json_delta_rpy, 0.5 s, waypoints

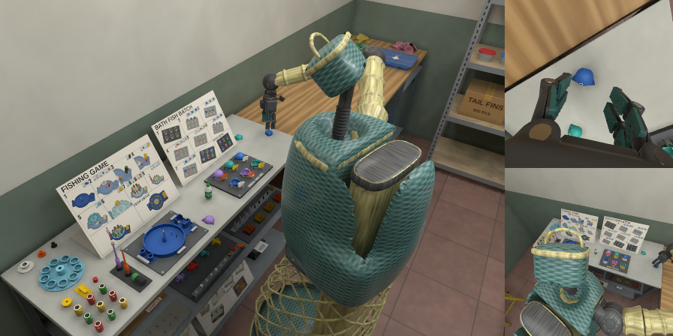R 714 -374 78, -1 1 -100, -86 51 1, 68. Camera -512 903 1137, 57 -55 -61, -67 -74 3

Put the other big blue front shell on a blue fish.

{"arm": {"position": {"x": 6.5, "y": -17.0, "z": -13.3}, "rotation": {"roll": -0.4, "pitch": -0.2, "yaw": 3.0}}}
